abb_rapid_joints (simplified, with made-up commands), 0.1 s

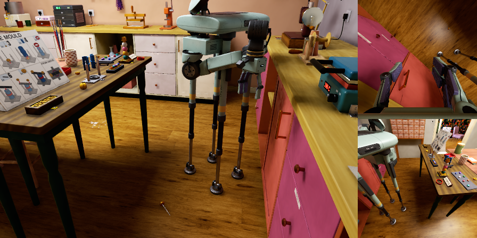R joints -115 107 68 77 76 114 39, 376 519 930, 1 0 -100, -14 -99 0, 72. Torso joints 483. Base. Camera 1219 1103 1285, -56 -70 -43, -78 63 -1
MoveAbsJ [-114.6,107.1,68.1,77.4,76.4,114.1,38.8], v10, fine, tool0;
g_MoveTo 72.2;
Set_torso [483.3];
Set_base [0.0,0.0,0.0];

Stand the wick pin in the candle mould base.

MoveAbsJ [-114.4,107.3,67.8,76.9,76.3,114.5,39.0], v200, fine, tool0;
Set_torso [458.5];
